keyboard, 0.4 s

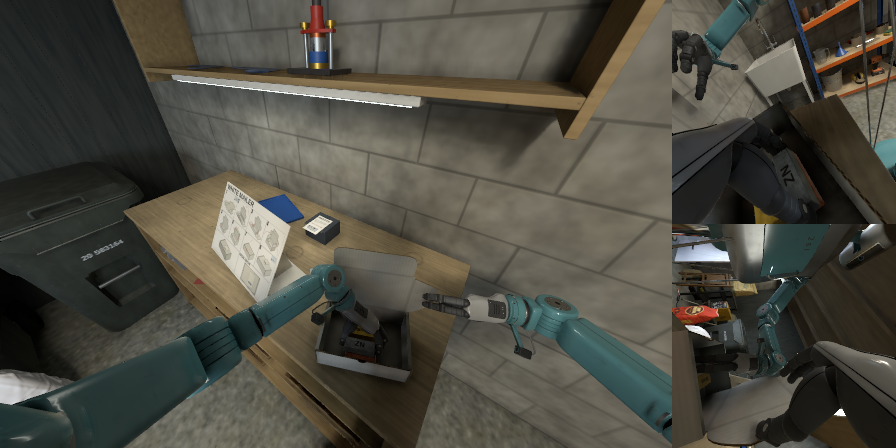R 245 486 317, -67 53 53, -72 -62 -29, 67, tips 16 6 124, 21 87 125, 4 88 125. L 68 629 283, -5 98 -21, -98 0 21, 79, tips 15 4 125, 21 -89 125, 4 -90 126. Base. Head 11 37. Camera 673, 0 61 80, 100 0 0

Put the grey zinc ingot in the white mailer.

R> x1 L> a2 r21 z9 thumb 0 6 -1 index 0 -9 0 middle 0 -8 0
